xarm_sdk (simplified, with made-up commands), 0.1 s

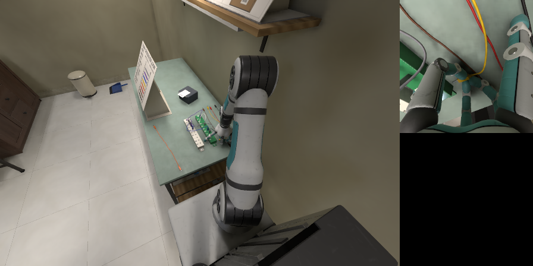R 462 -218 1, 1 0 -100, -100 3 -1, 8, tips 0 -12 132, 105 -34 136, 8 11 133, -7 10 132, -104 -34 136. Base. Head -25 51. Camera 10 154 780, 57 -27 -78, -42 -91 0
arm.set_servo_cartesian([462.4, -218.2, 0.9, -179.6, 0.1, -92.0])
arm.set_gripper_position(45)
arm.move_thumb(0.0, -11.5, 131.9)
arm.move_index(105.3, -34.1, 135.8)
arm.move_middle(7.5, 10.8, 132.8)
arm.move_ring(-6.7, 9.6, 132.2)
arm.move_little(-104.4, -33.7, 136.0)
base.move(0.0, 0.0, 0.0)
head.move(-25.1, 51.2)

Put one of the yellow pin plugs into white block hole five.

arm.set_servo_cartesian([462.0, -218.1, -2.0, -180.1, 0.2, -92.0])
arm.set_gripper_position(0)
arm.move_thumb(0.0, -10.5, 131.9)
arm.move_index(102.3, -33.1, 137.8)
arm.move_middle(5.5, 6.8, 130.8)
arm.move_ring(-5.3, 7.8, 131.0)
arm.move_little(-98.4, -31.7, 140.0)
